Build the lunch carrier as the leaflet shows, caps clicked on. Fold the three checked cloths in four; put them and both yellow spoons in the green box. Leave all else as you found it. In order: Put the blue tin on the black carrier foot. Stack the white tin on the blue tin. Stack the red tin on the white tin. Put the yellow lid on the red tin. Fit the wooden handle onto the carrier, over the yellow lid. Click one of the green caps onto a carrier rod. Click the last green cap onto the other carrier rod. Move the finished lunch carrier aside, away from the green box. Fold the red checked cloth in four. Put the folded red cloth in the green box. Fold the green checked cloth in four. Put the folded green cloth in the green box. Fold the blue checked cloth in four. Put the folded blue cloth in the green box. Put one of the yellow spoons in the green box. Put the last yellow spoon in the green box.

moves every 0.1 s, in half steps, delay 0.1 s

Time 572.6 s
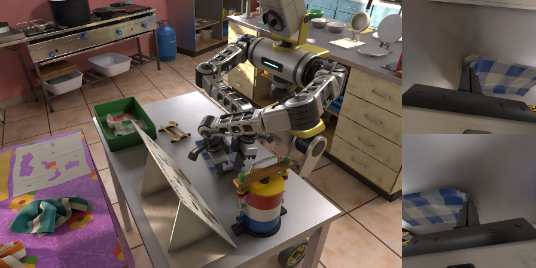C534 R528683465480598502531508405002e502617525 L513684461517598514469492595002e566605428

R495468510 L496466509
R495464515 L495464515e496476505
R494466520 L494466520
R491468524498500501500 L493468523499500498500
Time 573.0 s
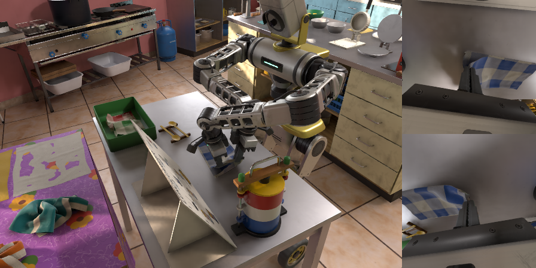C534 R528676468480598502531509405002e500613526 L512677463517598514469491595002e566602428

R491470527497500499500 L491472527
R489474528 L489474528497500499500
R490476530497500499500 L490474530496500498500
R490476530497500499500 L490476532496500498500
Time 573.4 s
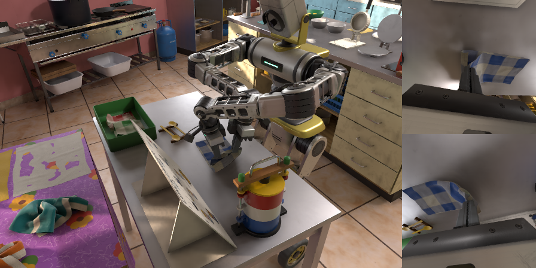C534 R526670474480598500531507405002e495609531 L510671469518598513469493595002e563599430

R488480533497500499500 L488480533497500499500
R488484533496500498500 L488484533497500499500e475482525
R489486535496500498500 L489486535494500499500e477486524
R487488536 L487488536e475492525
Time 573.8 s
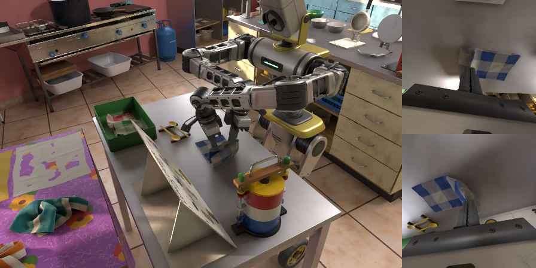C534 R523666481481598497531503405002e489607537 L508666476519598510469496595002e558595435

R488490533497500499500 L488490533497500499500e475494525
R489490531496500498500 L489490531497500499500e478490525
R491492524 L491492524497500499500e484494519
R495496515 L495496515
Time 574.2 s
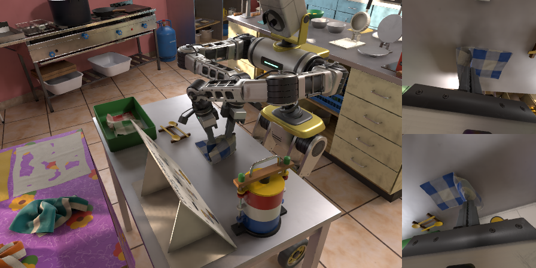C534 R521663488482598495531501405002e484605545 L505664483519598507469499595002e554593440

R499498506 L499498506
hold
hold
hold
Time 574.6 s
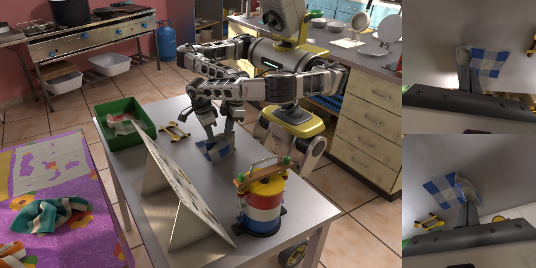C534 R520663489482598495531501405002e483605547 L505664485519598507469499595002e552593442

hold
hold
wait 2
R500500507497500499500 L500500504497498499500
R501502513497498499500 L500500512
